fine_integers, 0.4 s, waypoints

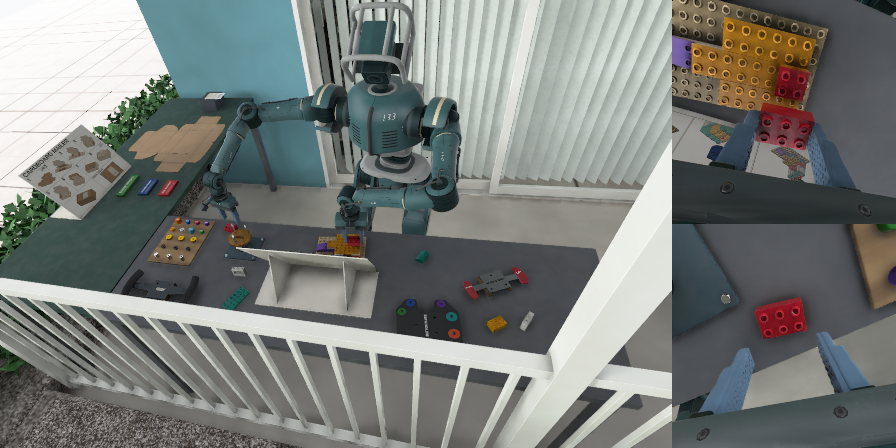R 435 -546 53, 0 0 -100, 3 -100 0, 62. L 388 21 100, -1 -1 -100, -36 93 -1, 46. Base. Camera 1177 515 1129, -57 -41 -71, -46 88 -13
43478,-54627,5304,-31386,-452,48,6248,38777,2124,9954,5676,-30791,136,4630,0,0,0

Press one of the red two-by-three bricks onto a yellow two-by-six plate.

43471,-54621,5304,-31378,-441,69,6249,39111,1333,8964,5758,-30778,137,3632,5,-7,-1
